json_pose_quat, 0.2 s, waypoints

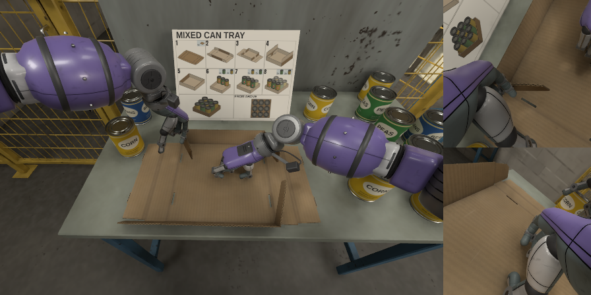R 444 -23 854, -1 16 -99, -9 98 16, 29, tips 16 17 107, 16 77 107, 6 44 74, -10 40 66. L 509 146 932, -39 23 -89, -77 45 45, 49, tips 15 -3 124, 15 -90 126, 6 -43 74, -10 -40 66. Base. Head 1 50. Camera 145 1 1351, 64 1 -77, 1 -100 0
{"right": {"position": [0.444, -0.023, 0.854], "rotation": [0.001, 0.045, -0.996, -0.083], "gripper": 0.029, "thumb": [0.016, 0.017, 0.107], "index": [0.016, 0.077, 0.107], "middle": [0.006, 0.044, 0.074], "ring": [-0.010, 0.040, 0.066]}, "left": {"position": [0.509, 0.146, 0.932], "rotation": [0.113, 0.484, -0.844, -0.202], "gripper": 0.049, "thumb": [0.015, -0.003, 0.124], "index": [0.015, -0.090, 0.126], "middle": [0.006, -0.043, 0.074], "ring": [-0.010, -0.040, 0.066]}, "base": [0.000, 0.000, 0.000], "head": [0.012, 0.873]}

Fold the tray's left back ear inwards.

{"right": {"position": [0.444, -0.024, 0.847], "rotation": [0.004, 0.046, -0.995, -0.086], "gripper": 0.031, "thumb": [0.015, 0.014, 0.107], "index": [0.016, 0.078, 0.107]}, "left": {"position": [0.522, 0.116, 0.926], "rotation": [0.115, 0.483, -0.844, -0.202], "index": [0.015, -0.091, 0.126], "middle": [0.006, -0.044, 0.074]}}
